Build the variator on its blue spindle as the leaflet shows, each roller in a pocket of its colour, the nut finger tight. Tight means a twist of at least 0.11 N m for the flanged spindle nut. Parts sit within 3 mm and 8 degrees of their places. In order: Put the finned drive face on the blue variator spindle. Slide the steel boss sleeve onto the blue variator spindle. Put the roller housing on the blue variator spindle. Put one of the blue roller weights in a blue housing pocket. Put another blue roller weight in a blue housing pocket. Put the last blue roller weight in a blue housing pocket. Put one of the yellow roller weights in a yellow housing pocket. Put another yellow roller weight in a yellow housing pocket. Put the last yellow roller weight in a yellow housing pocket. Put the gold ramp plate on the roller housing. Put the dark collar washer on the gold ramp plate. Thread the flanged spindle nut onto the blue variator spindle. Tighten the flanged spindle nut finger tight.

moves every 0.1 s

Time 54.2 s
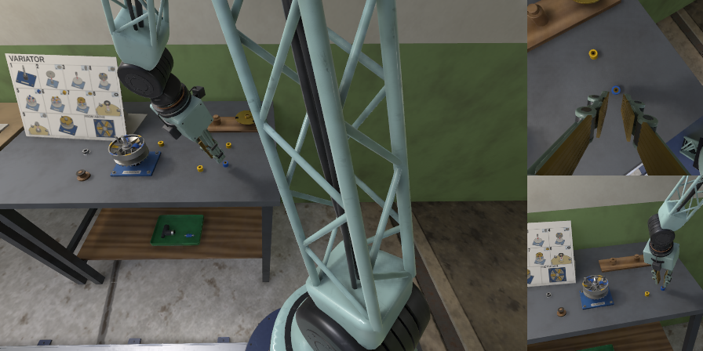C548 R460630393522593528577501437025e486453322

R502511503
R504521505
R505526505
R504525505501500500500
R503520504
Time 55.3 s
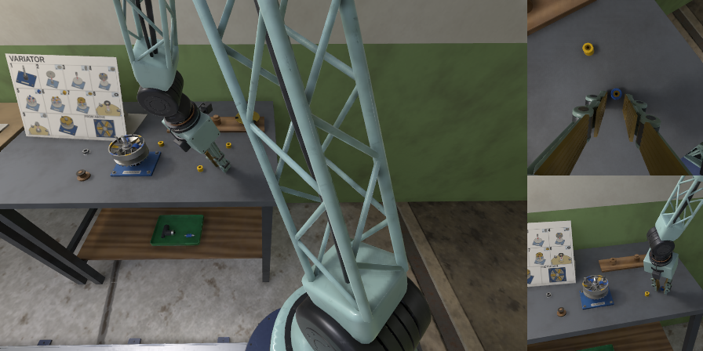C548 R462644396523593528577500437031e480460333

R500501500500500500490
R500501500500500500490
R500501501500500500489
hold
hold
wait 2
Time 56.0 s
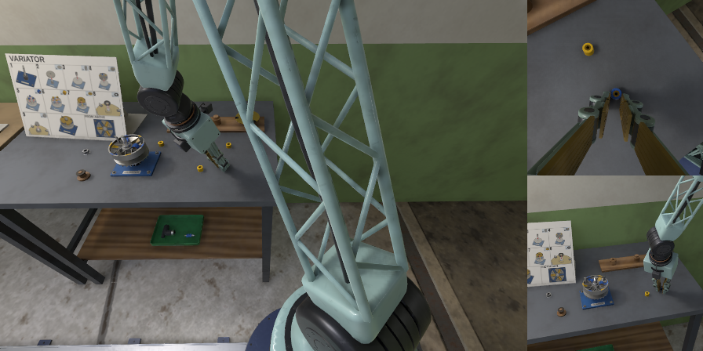C548 R463644396523593527577500436018e480460333

R500490500
R499478500501501501500
R495467499503505507500
R489464499506510514500
R480465498506514520500
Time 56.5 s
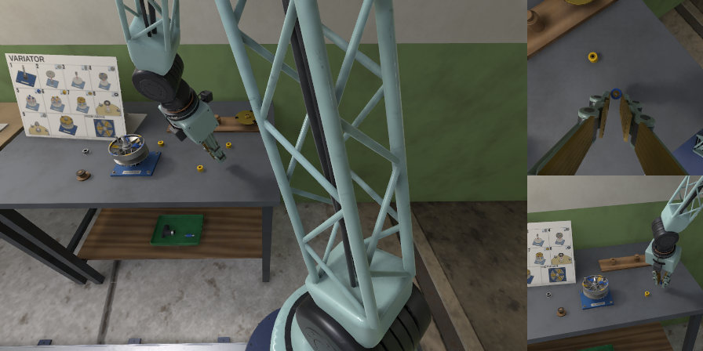C548 R460632396516594531572511431018e489453323

R472470498505516523500
R471479498503516522500
R473485498501513520500
R479491499500510516500
R485495499500508512500
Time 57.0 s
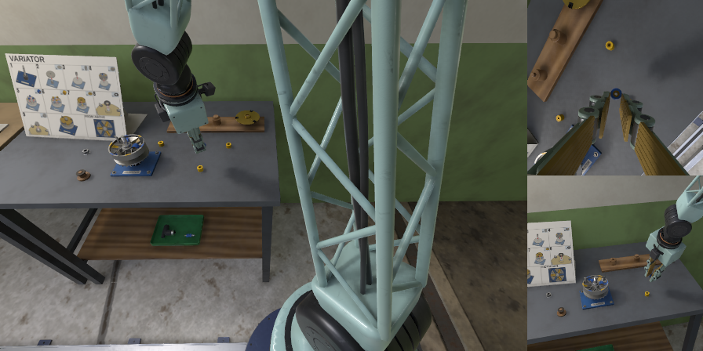C548 R447621395492593535543535417018e499446313

R491499499500504507500
R497500499
hold
hold
hold
